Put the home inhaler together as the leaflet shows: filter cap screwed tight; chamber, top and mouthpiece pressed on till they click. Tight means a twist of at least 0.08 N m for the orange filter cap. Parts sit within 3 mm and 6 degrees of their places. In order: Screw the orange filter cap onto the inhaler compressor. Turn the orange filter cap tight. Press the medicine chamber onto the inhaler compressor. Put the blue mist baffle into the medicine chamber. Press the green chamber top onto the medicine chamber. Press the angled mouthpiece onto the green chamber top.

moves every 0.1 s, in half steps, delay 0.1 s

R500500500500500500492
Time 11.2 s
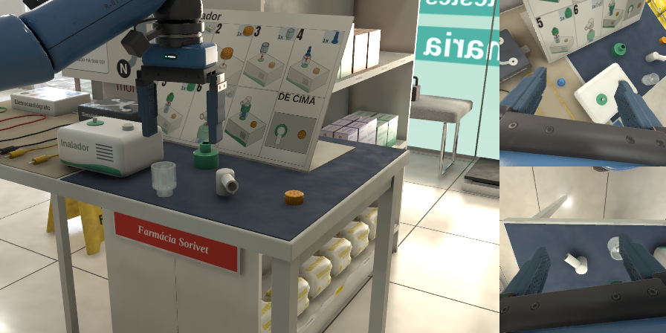C519 R477558453500600500407500536094e417524406 L425531537566575508524489404094e340516474

R512500504500494500500
R530500509500482500478
R557504517500466500500
R583512524500452500477
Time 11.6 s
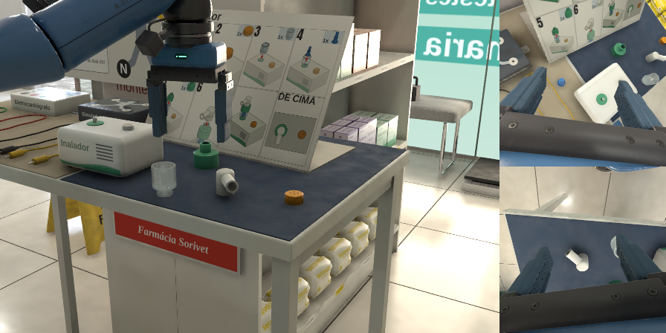C519 R481558454500600500403500526080e419524408 L424531537566575508524489404094e340516474

R598524529500442500500
R605536531500440500500
R601544529499442498500
R591552526501446497500
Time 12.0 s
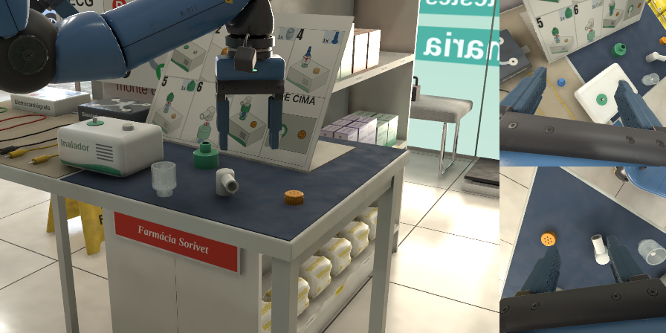C519 R503564460499600500401499483064e435522418 L425531537566575508524489404094e340516474

R571548520502458499500
R549536516502470499500
R527520508501482497500
hold
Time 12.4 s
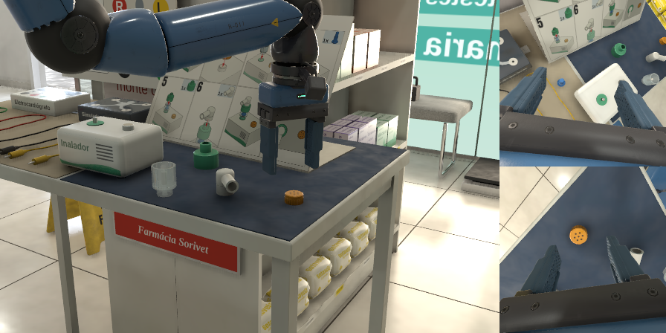C519 R517574464499600500411499455064e448517424 L425531537566575508524489404094e340516474

R502500499
hold
R500500500500500500492
R500508500
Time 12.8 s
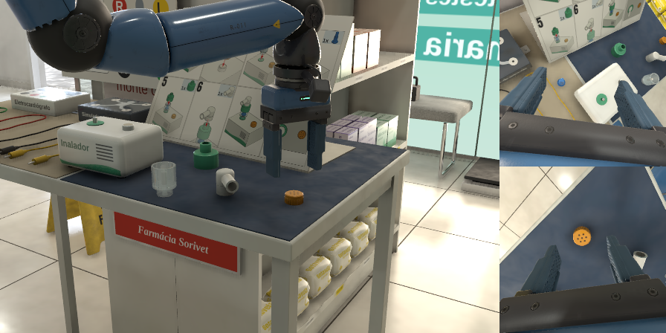C519 R518574464500600500411500454064e449517424 L424531537566575508524489404094e340516474

R500522500500500500485
R500534500
R502540499500500500481
R502538499
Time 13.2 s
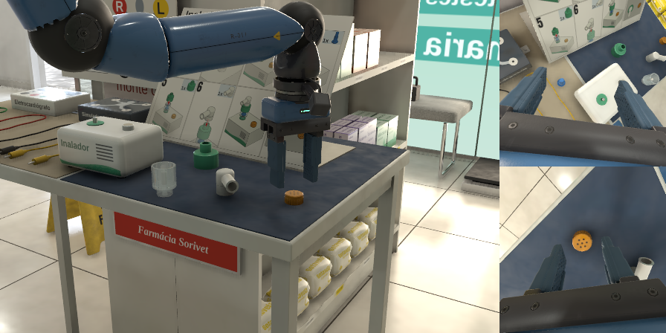C519 R518580464500600500411500454046e449517424 L425531537566575508524489404094e340516474

R500532500
R500522500
hold
hold
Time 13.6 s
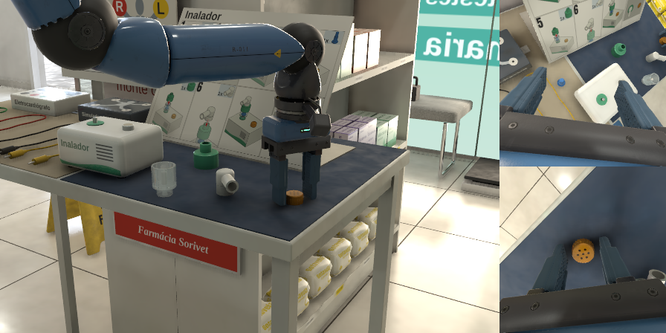C519 R518586464500600500411500454045e450516425 L425531537566575508524489404094e340516474

hold
hold
R497500499500500500476
hold
R500498500
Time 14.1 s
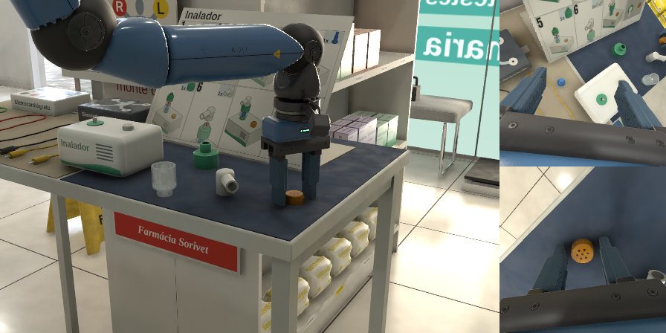C519 R518586464500600500411500454045e450517425 L425531537566575508524489404094e340516474

hold
hold
hold
hold
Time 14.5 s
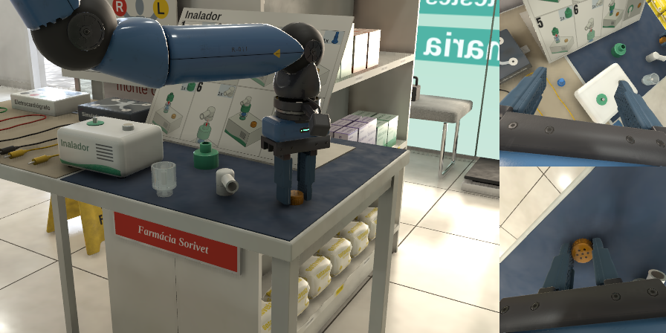C519 R518586464500600500411500454028e450517425 L425531537566575508524489404094e340516474

hold
R500496500
R498478501500500500490
R491458504500494500500
R471444514500476500500
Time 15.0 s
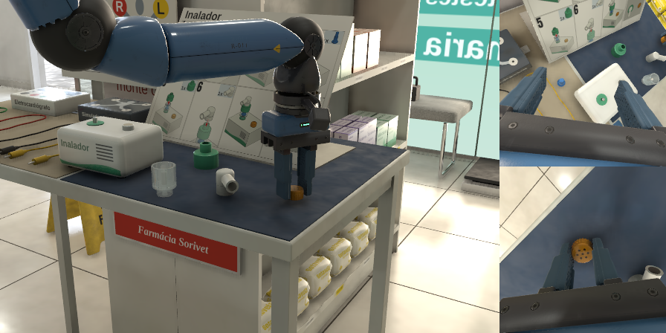C519 R518583465500600500411500454028e449517425 L425531537566575508524489404094e340516474

R447440528500456500500
R424446541500438500500
R411456550500426500500
R404462551498422501500
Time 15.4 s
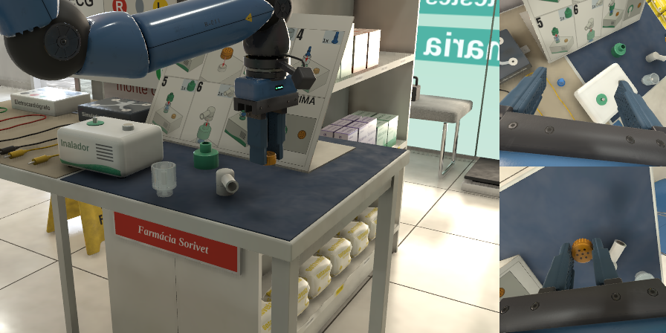C519 R505571472501600500435501424028e442519424 L425531537566575508524489404094e340516474

R403464552499420503500
R403468552499420503500
R404474551501420502500
R403482552501420502500
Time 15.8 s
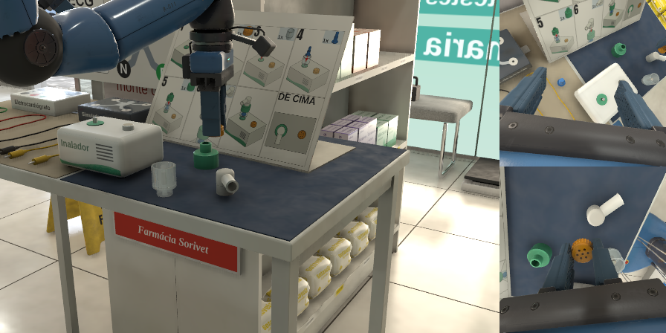C519 R484563483501600500490500401028e434521424 L425531537566575508524489404094e340516474

R403486552498420501500
R403490552498420501500
R406494553501422502500
R411498550501426502500
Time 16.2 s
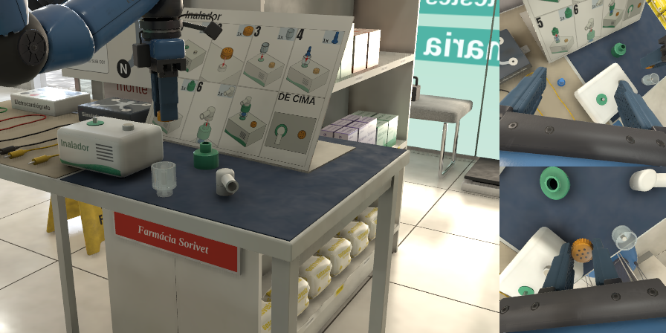C519 R462560495501600499549499413028e428522426 L425531537566575508524489404094e340516474

R421498543501432502500
R440498533501450502500
R461498521501468502500
R482500509500484500500
